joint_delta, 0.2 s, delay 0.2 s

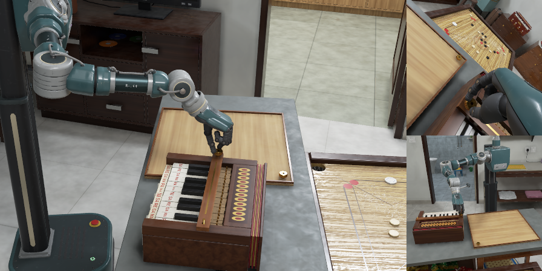R joints 42 82 -48 87 79 -46 8, 536 -499 156, 0 -1 -100, 100 -4 0, 0, tips 5 37 125, 25 55 124, 6 45 70, -10 42 62, -21 41 56. Torso joints 729. Base. Camera 312 -1855 960, 12 86 -49, 99 -12 2

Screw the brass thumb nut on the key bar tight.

R500497500497501500498500t511508496i494497497m500500499r500500500l499500500 B500500501
